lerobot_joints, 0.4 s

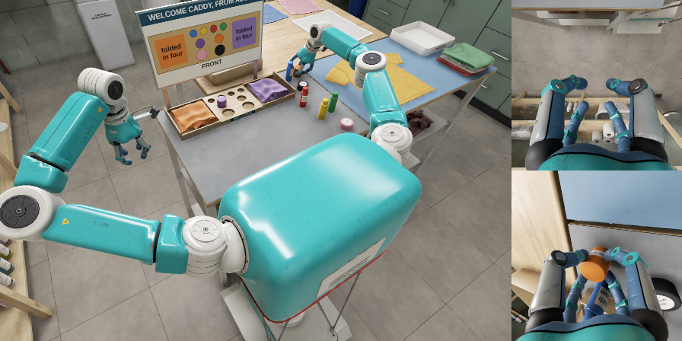R joints 89 58 -84 39 108 -68 -137, 683 -470 33, 36 8 -93, -67 72 -20, 35, tips 0 -25 124, 24 0 125, 0 24 124, -26 0 124. L joints 90 78 -55 107 -70 107 -82, 421 317 158, -1 -1 -100, -72 -70 1, 40, tips 0 27 123, 27 0 123, 0 -27 123, -27 0 123. Torso joints 324. Base. Camera -200 326 747, 52 -35 -78, -53 -85 2
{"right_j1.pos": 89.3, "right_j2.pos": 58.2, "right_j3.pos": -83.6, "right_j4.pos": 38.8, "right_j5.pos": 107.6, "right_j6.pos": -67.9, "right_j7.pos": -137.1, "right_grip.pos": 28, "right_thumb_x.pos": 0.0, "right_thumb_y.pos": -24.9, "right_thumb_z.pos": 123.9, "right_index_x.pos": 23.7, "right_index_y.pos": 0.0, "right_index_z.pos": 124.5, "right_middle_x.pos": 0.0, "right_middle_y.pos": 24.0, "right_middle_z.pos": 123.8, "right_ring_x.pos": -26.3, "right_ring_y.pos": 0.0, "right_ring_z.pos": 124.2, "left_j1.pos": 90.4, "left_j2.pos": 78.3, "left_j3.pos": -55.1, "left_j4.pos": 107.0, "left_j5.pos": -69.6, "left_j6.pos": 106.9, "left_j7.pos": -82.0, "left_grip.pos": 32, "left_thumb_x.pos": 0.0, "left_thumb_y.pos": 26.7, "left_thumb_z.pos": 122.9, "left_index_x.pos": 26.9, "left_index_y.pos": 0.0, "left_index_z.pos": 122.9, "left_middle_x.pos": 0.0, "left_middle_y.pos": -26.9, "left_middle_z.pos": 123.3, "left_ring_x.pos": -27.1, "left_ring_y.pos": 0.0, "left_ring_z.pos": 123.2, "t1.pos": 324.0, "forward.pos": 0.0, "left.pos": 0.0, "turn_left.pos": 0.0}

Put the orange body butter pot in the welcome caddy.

{"right_j1.pos": 89.9, "right_j2.pos": 58.5, "right_j3.pos": -83.4, "right_j4.pos": 38.9, "right_j5.pos": 107.4, "right_j6.pos": -68.7, "right_j7.pos": -136.9, "right_grip.pos": 15, "right_thumb_x.pos": 0.0, "right_thumb_y.pos": -12.0, "right_thumb_z.pos": 117.7, "right_index_x.pos": 5.4, "right_index_y.pos": 0.0, "right_index_z.pos": 115.2, "right_middle_x.pos": 0.0, "right_middle_y.pos": 6.7, "right_middle_z.pos": 115.6, "right_ring_x.pos": -7.3, "right_ring_y.pos": 0.0, "right_ring_z.pos": 115.8, "left_j1.pos": 90.4, "left_j2.pos": 78.4, "left_j3.pos": -55.1, "left_j4.pos": 107.0, "left_j5.pos": -69.6, "left_j6.pos": 106.9, "left_j7.pos": -82.0, "left_grip.pos": 32, "left_thumb_x.pos": 0.0, "left_thumb_y.pos": 27.2, "left_thumb_z.pos": 123.1, "left_index_x.pos": 27.5, "left_index_y.pos": 0.0, "left_index_z.pos": 123.5, "left_middle_x.pos": 0.0, "left_middle_y.pos": -26.5, "left_middle_z.pos": 123.2, "left_ring_x.pos": -27.3, "left_ring_y.pos": 0.0, "left_ring_z.pos": 123.5, "t1.pos": 323.9, "forward.pos": 0.0, "left.pos": 0.0, "turn_left.pos": 0.0}
